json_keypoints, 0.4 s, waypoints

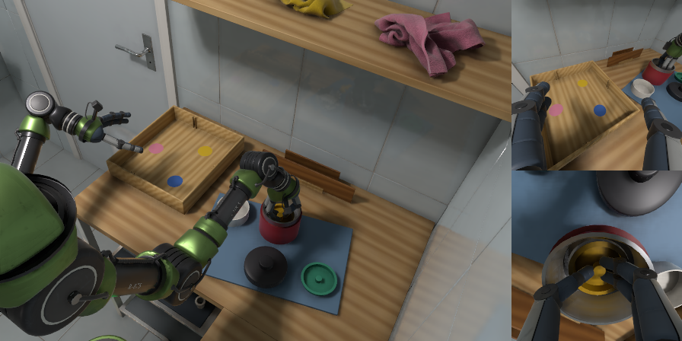R 685 -207 82, 2 -2 -100, -77 64 -3, 7, tips 0 -12 143, 12 12 146, -12 12 146. L 530 240 234, 81 -38 -45, -42 -91 0, 126, tips 0 75 145, 12 -74 147, -12 -74 147. Base. Camera 40 -580 1071, 54 40 -74, 63 -77 5
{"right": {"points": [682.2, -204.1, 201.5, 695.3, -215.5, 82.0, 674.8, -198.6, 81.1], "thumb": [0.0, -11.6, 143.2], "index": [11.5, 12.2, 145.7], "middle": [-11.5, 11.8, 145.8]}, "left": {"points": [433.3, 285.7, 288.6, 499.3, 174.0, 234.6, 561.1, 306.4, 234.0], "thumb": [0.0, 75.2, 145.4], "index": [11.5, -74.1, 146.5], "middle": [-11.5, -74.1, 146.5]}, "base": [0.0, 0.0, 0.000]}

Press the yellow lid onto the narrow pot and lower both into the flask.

{"right": {"points": [681.9, -205.2, 223.1, 695.3, -217.1, 103.7, 674.3, -199.4, 102.7], "thumb": [0.0, -12.1, 142.8], "index": [11.5, 12.8, 145.4], "middle": [-11.5, 12.4, 145.4]}, "left": {"points": [433.6, 285.8, 288.5, 499.5, 174.1, 234.5, 561.4, 306.5, 233.9]}, "base": [0.0, 0.1, 0.000]}
